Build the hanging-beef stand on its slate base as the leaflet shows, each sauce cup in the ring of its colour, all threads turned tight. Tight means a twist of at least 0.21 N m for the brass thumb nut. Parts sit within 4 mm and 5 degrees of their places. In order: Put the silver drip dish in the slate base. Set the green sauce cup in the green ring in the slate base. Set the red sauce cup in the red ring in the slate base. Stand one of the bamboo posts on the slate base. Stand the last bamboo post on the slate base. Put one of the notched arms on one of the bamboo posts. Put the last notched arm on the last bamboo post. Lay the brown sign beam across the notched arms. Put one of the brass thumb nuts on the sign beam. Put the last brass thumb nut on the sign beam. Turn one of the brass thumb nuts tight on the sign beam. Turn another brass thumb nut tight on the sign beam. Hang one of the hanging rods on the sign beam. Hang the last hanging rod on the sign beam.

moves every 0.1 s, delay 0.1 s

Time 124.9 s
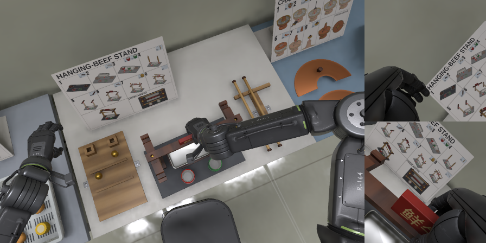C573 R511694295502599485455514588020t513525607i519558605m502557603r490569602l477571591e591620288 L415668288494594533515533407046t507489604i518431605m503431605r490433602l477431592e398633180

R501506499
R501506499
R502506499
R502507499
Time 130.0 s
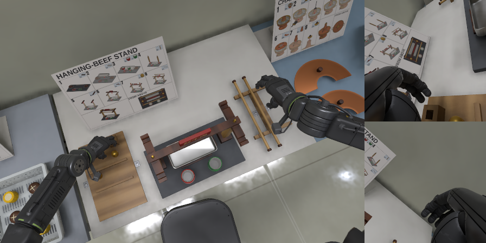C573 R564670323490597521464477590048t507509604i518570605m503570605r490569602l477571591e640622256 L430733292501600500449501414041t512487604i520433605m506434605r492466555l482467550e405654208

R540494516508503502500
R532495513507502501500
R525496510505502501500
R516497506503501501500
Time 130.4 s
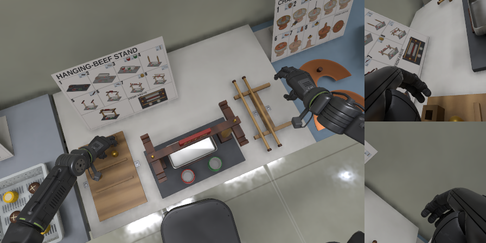C573 R577668330489595530468468589048t507509604i518570605m503570605r490569602l477571591e647628246 L430734292500600500449500414041t512487604i520433605m506434605r492466555l482467550e405655209

hold
hold
hold
hold
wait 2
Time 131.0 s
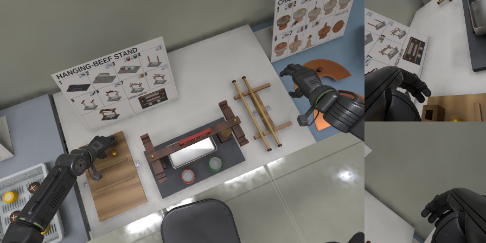C573 R579668331488594532468466589048t507509604i518570605m503570605r490569602l477571591e647629244 L430734292500600500449500414041t512487604i520433605m506434605r492466555l482467550e405654209

hold
R499499498
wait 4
L499510498
L499521498
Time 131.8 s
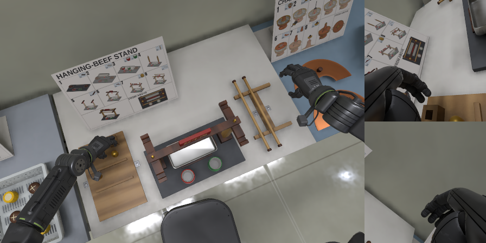C573 R579668330488594532468466589048t507509604i518570605m503570605r490569602l477571591e647629244 L430734292500600500449500414041t512487604i520433605m506434605r492466555l482467550e405655209

L499533498
L499539499
L499540498e514522510
L500537498500500500500
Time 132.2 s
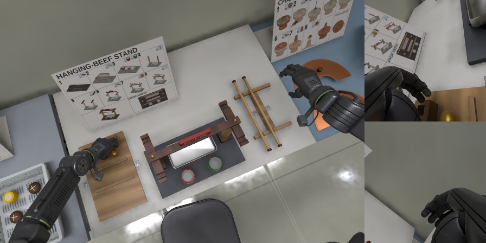C573 R579668330488594532468466589048t507509604i518570605m503570605r490569602l477571591e647629244 L430744292500600500449500414041t512487604i520433605m506434605r492466555l482467550e409662211

L500529498
L500522499
L500513499
Lm499498500
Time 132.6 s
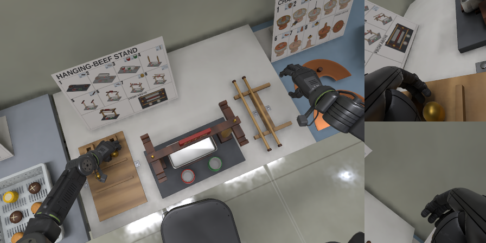C573 R579668330488594532468466589048t507509604i518570605m503570605r490569602l477571591e647628244 L430753292500600500449500414041t512487604i520433605m506435605r492466555l482467550e412666213

hold
Lm499497500
Lm498496500
hold
L498500501
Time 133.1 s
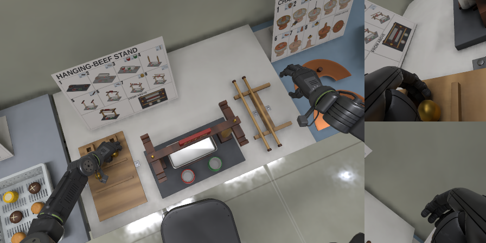C573 R579668330488594532468466589048t507509604i518570605m503570605r490569602l477571591e647628245 L430755291500600501448501414041t512487604i520433605m506435605r492466555l482467550e413667213

L498500503499499500500m498495501
L497500504
Lm498495501
hold
Lm497494501
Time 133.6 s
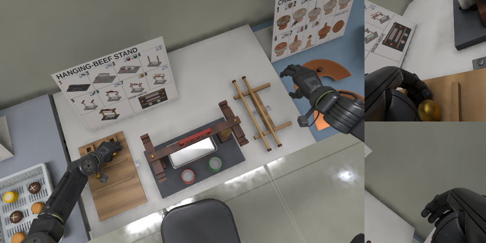C573 R579667330488594532468466589048t507509604i518570605m503570605r490569602l477571591e647628245 L430755291500600500448500414041t512488604i520433605m506435605r492466555l482467550e413668213

hold
L498500503499498500500m496493501
hold
Lm496493500
hold
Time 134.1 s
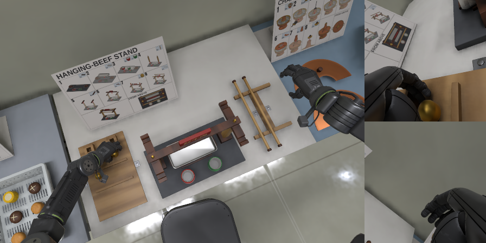C573 R579668330488594532468466589048t507509604i518570605m503570605r490569602l477571591e647628245 L430755291500600500448500414041t512488604i520433605m506435605r492466555l482467550e413668213

Lt501493500i498506500m497500500
Lt502489500i498504501m497500500
Li499504501m498500500
Li499504501
Lt501493500i500506500
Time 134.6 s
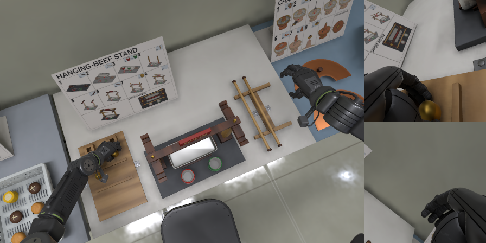C573 R579668330488594532468466589048t507509604i518570605m503570605r490569602l477571591e647628245 L430755292500600500448500414029t514479605i518437606m506438605r492466555l482467550e413667214

Lt500491499i499507499
Lt500489498i500508499
Lt500489497m499498500
Lt500491498
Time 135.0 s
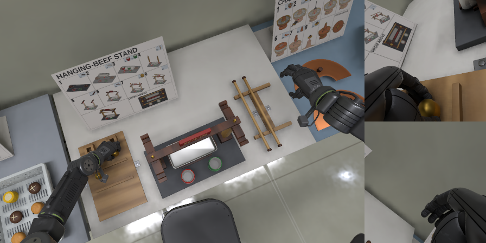C573 R579668330488594532468466589048t507509604i518570605m503570605r490569602l477571591e647628245 L430755292500600500448500414025t514476605i518440607m506438605r492466555l482467550e413667214

L497501502t500492498
Lt499493498m498499500
hold
hold
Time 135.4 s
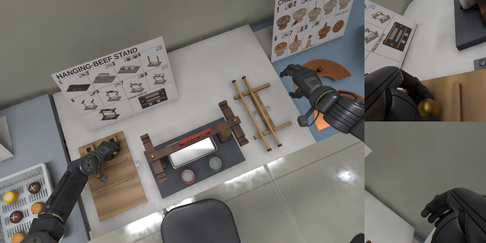C573 R579668330488594532468466589048t507509604i518570605m503570605r490569602l477571591e647628245 L430755292500600500449500414025t513476605i519440607m507437605r492466555l482467550e413667214

L497493502
L498484502
L499470502
L503458502
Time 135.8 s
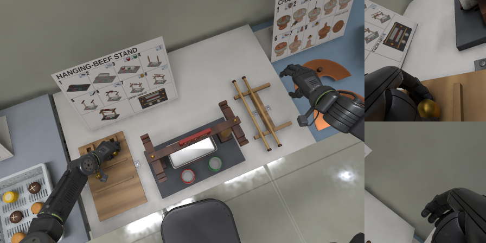C573 R579668331488594531468466589048t507509604i518570605m503570605r490569602l477571591e647628245 L430754292500600500449500414025t512477605i519441607m506438605r492466555l482467550e412666213

L512448502500501500500t500498500
L521441502500503500500e485465498
L527436503500504500500t501497499
L531435504499505500500
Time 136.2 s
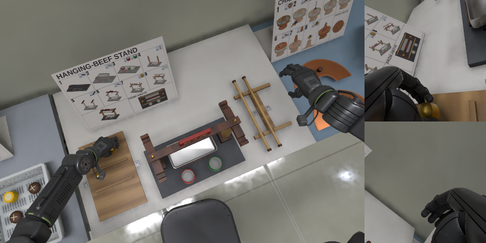C573 R579668331488594532468466589048t507509604i518570605m503570605r490569602l477571591e647628244 L433739293500600500448500414022t511476605i518445606m505437605r492466555l482467550e407657212

L533434504499505499500t501500500
L529443504t500501500
L518463502
L509482500500501500500
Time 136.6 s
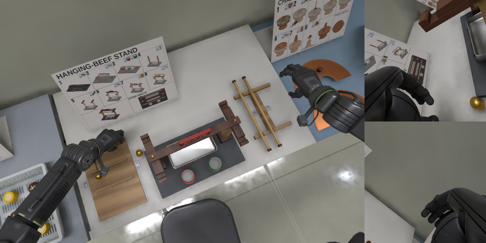C573 R579668331488594532468466589048t507509604i518570605m503570605r490569602l477571591e647628244 L443716295500600500444500417020t512475604i518447606m505437605r492466555l482467550e404647212

Lt500501500
hold
hold
L501502498500497499500t501504500i501496500m501505500
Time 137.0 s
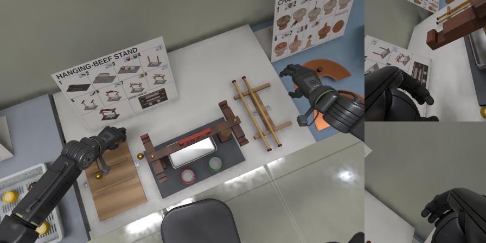C573 R579668330488594532468466589048t507509604i518570605m503570605r490569602l477571591e647628244 L445714295500600499443500418021t512476604i518447606m505437605r492466555l482467550e404646212

L501505497500494498500t501509500i502489499m501500500
L502510496500489496500t500512500i502486500m501496500
L503513495499486495500t500509500
L504516493499483494500i500495500m500496500
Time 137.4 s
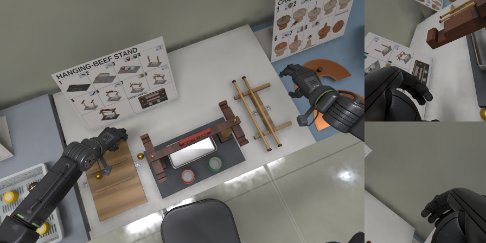C573 R579668330488594532468466589048t507509604i518570605m503570605r490569602l477571591e647628244 L445716295503600499450501413036t513485604i520436605m506436605r492466555l482467550e404648211

L504517493499481493500
L504519492499479492500
L504519492499478492500
L504520492499478492500
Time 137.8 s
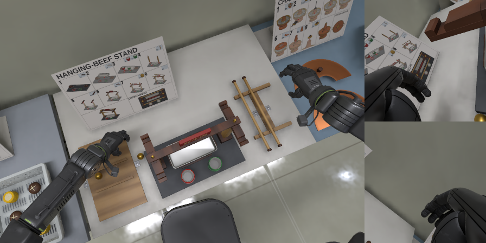C573 R579668330488594532468466589048t507509604i518570605m503570605r490569602l477571591e647628244 L447722293511599499470502405041t513488604i520434605m506433605r492466555l482467550e404651209

L505520492499478492500
L505520492499478492500
L504519492499478493500
L504518493499480493500
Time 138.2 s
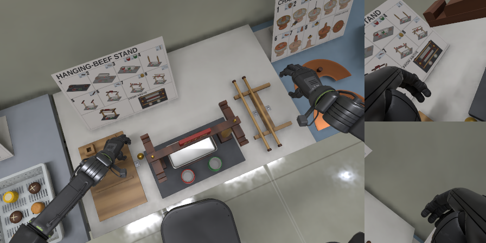C573 R579668330488594532468466589048t507509604i518570605m503570605r490569602l477571591e647628244 L448728291518598501491503400042t513488604i520434605m506433605r492466555l482467550e405656206

L504517493499481494500
L504514494500484494500
L503512495500486495500
L502510495500489496500
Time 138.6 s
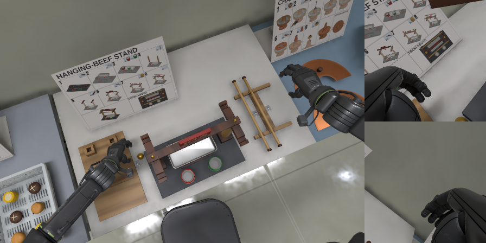C573 R579668330488594532468466589048t507509604i518570605m503570605r490569602l477571591e647628244 L450734289526596505515501401042t513488604i520434605m506433605r492466555l482467550e407664203

L502508496499491497500
L501505497
hold
L500501499500499500500
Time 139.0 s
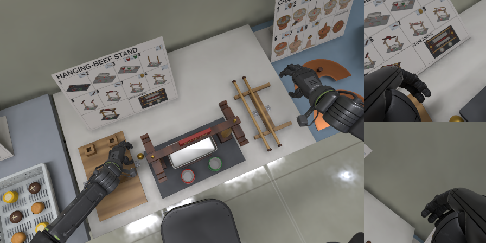C573 R579668330488594532468466589048t507509604i518570605m503570605r490569602l477571591e647628244 L451736288528596507524500403042t513488604i520434605m506433605r492466555l482467550e408666202

hold
hold
hold
L503506499
L506514500e506507506
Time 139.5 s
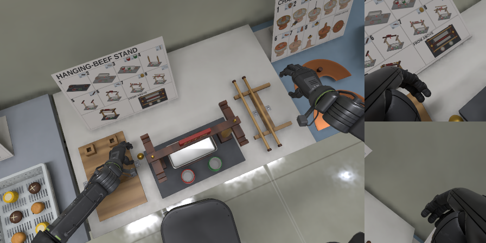C573 R579668330488594532468466589048t507509604i518570605m503570605r490569602l477571591e647628244 L451737288528596507525500403042t513488604i520434605m506433605r492466555l482467550e408666202

L509523501
L511529502
L511532501
L510532501
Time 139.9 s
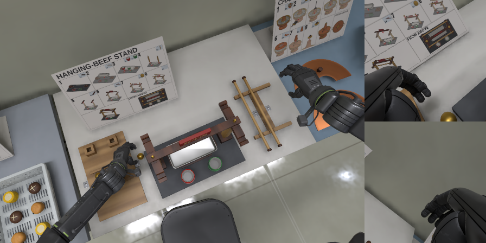C573 R579668330488594532468466589048t507509604i518570605m503570605r490569602l477571591e647628244 L453744289529596507524500403042t513488604i520434605m506433605r492466555l482467550e411670204

L508529500
L506525500
L504520500
L502515499
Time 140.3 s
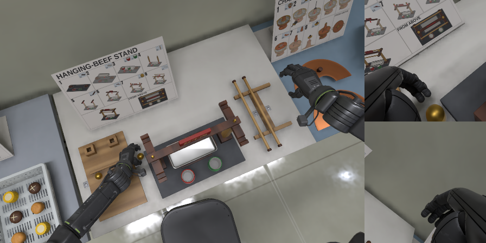C573 R579668330488594532468466589048t507509604i518570605m503570605r490569602l477571591e647628244 L456754290529596507524500403042t513488604i520434605m506433605r492466555l482467550e417677206

L501509499
hold
hold
hold
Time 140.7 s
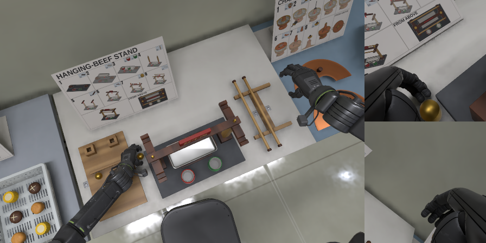C573 R579668331488594532468466589048t507509604i518570605m503570605r490569602l477571591e647628244 L456757290528596507525500403042t513488604i520434605m506433605r492466555l482467550e418678206

hold
hold
hold
L499499499
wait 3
Lt501495500i498506500m498506500
Lt501488501i499504501m497505502
Li499504501
Lt501492500i500504501m499505501
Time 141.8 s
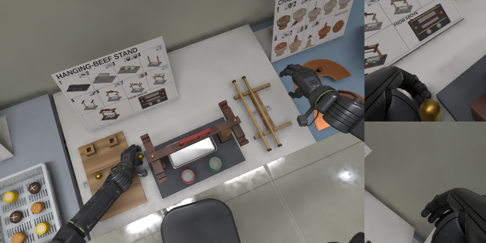C573 R579668330488594532468466589048t507509604i518570605m503570605r490569602l477571591e647628244 L456757290528596507525500403031t513481605i519438606m503437606r492466555l482467550e418678206

Lt501493499i499505500m500506500
Lt501493498i499506500m500507500
Li499507499m500507499
hold
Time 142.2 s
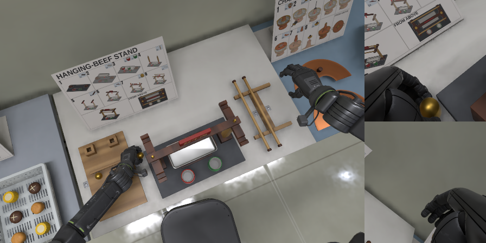C573 R579668331488594532468466589048t507509604i518570605m503570605r490569602l477571591e647628245 L456757290528596507525500403024t514477605i518439607m503441607r492466555l482467550e418678206

L500501499t500493498i500507499
Lt499491498
Lt499489498
hold
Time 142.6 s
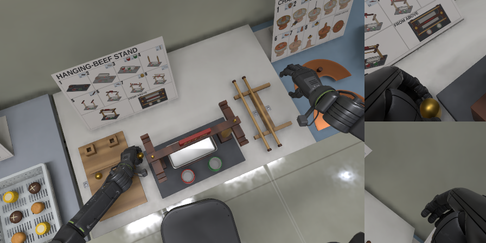C573 R579668330488594532468466589048t507509604i518570605m503570605r490569602l477571591e647628245 L456757290528596507525500403024t514478605i518441607m503443607r492466555l482467550e418678206

hold
hold
L500493499
L500484499
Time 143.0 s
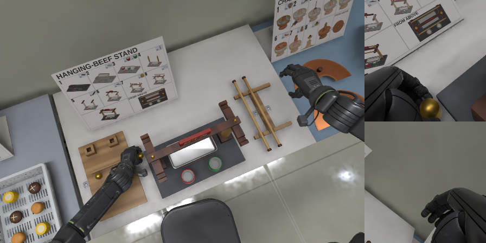C573 R579668330488594532468466589048t507509604i518570605m503570605r490569602l477571591e647628245 L456756290528596507525500403023t513478605i518441607m503443607r492466555l482467550e418678206

L500471499
L500460499t499496499e484479499
L499449499501502500500t499495498e480473499
L500440499500503500500t499493498e479468499
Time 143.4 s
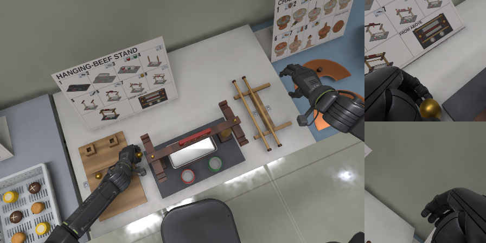C573 R579668330488594532468466589048t507509604i518570605m503570605r490569602l477571591e647628244 L456745290528596507524500403024t512479605i518442607m503443607r492466555l482467550e413672205

L500434499500504500500t500489497m500505499e479465498
L500431499500505500500t501486496e480464498
L500429498500505500500t501484496m501506499
L500428498500505500500
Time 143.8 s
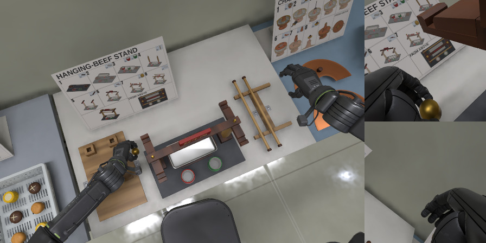C573 R579668331488594531468466589048t507509604i518570605m503570605r490569602l477571591e647628244 L456724290528596507520501402023t512478604i518441607m502443608r492466555l482467550e407661204

L500428498500506500500
L501428499499506500500
L501428499499506500500
L504428500500506500500
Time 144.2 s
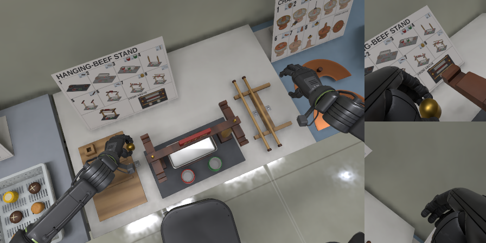C573 R579668330488594532468466589048t507509604i518570605m503570605r490569602l477571591e647628244 L456701290528596505515500401023t512477604i519441607m503442608r492466555l482467550e403651203

L513431502500506500500t499498500e498476513
L525437505500506500500e502481523
L541451508500507500500t499496500
L554467511500506500500t500491499
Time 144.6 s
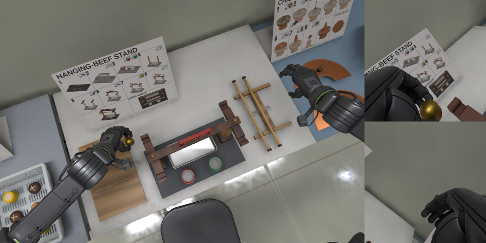C573 R579668330488594532468466589048t507509604i518570605m503570605r490569602l477571591e647628244 L463680291528596503508501400024t511480605i518443606m503444608r492466555l482467550e403645209

L563481513500506500500t501486498
L568490514500505500500t502483496
L569496515500505500500e536506557
L569498514500505500500e539495556
